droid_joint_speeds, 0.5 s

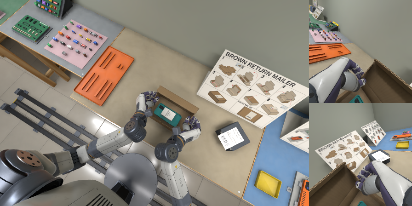R joints 13 13 -51 112 -39 -82 133, 532 -47 954, 74 39 -55, 47 -88 0, 1, tips 16 39 123, 20 58 125, 4 54 125, -12 52 122, -27 54 109. L joints -5 9 -28 120 -44 -71 121, 517 153 956, 78 -28 -55, -34 -94 0, 5, tips 18 -38 124, 22 -60 127, 6 -56 125, -12 -51 120, -28 -53 109. Torso joints 789. Base. Camera 303 17 1645, 26 17 -95, 61 -80 2

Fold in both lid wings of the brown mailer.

[-0.14, 0.06, -0.09, -0.05, -0.26, 0.12, 0.24, 1.00, -0.001, -0.014, 0.004, 0.000, 0.007, 0.003, 0.000, 0.002, 0.000, 0.000, 0.000, 0.000, 0.000, 0.000, 0.000, -0.04, 0.12, -0.10, -0.02, -0.09, 0.03, 0.22, 0.98, 0.000, 0.000, 0.000, -0.001, 0.006, -0.003, 0.000, 0.000, 0.000, 0.000, 0.000, 0.000, 0.000, 0.000, 0.000, 0.000, 0.000, 0.000, 0.000]
